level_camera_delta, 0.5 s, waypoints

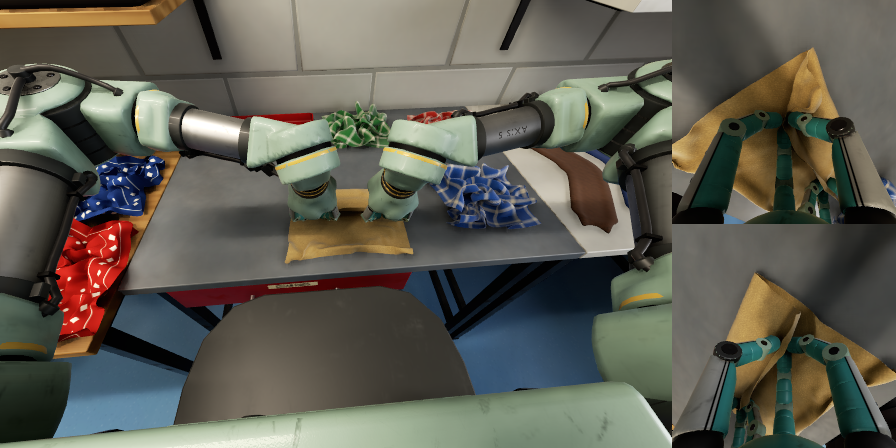R 100 407 357, 0 92 40, 1 40 -92, 8, tips 0 -14 145, 9 6 144, -10 6 144. L -43 408 359, -1 92 40, -2 -40 92, 9, tips 0 14 145, 10 -5 144, -10 -5 144. Base. Head -5 51. Camera 1207, 0 78 62, 100 0 0

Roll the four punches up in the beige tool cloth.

R501503486487500499522t500491502i511505503m489506503 L500502486487500500522t500509502i511493502m490494502 B500500500
